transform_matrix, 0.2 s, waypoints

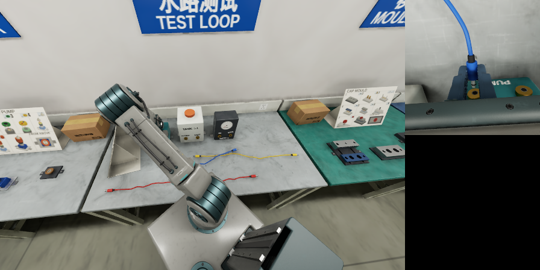R 560 -59 66, 0 -1 -100, 59 81 0, 15. Base. Head -42 50. Camera -19 99 805, 48 -43 -77, -67 -74 0
matrix: -0.809 0.588 0.004 0.560 0.588 0.809 -0.009 -0.059 -0.009 -0.005 -1.000 0.066; gripper: 0.015
base: 0.000 0.000 0.000
head: -0.733 0.871

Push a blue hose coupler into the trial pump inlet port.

matrix: -0.809 0.588 0.004 0.571 0.588 0.809 -0.009 -0.067 -0.009 -0.005 -1.000 0.066; gripper: 0.000
base: 0.001 0.000 0.000
head: -0.730 0.871
